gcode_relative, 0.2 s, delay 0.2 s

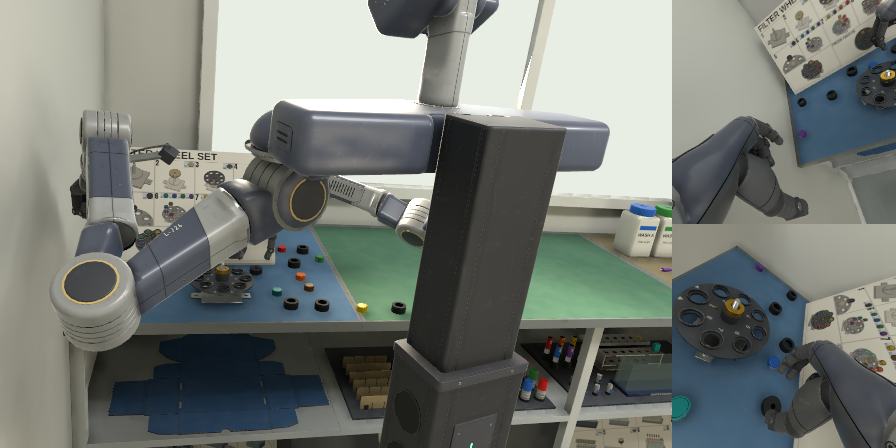R 588 51 61, -1 0 -100, 37 93 0, 50, tips 15 14 124, 24 80 126, 6 79 125, -10 40 66, -22 39 60. L 372 420 217, 0 0 -100, -100 0 0, 54, tips 15 1 124, 15 -94 125, 6 -43 75, -10 -40 66, -21 -39 59. Base. Camera -666 556 613, 82 -48 -32, -47 -88 11

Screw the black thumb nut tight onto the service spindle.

T1 G91 G1 X2.3 Y-3.0 Z-7.0 A0.2 B0.1 C1.9 S48.4
T1 M100 (middle) 0.0 0.6 -0.5
T1 M100 (ring) 0.0 -1.0 0.6
T2 G91 G1 X0.0 Y0.3 Z-0.1 A0.0 B0.0 C0.0 S54.7
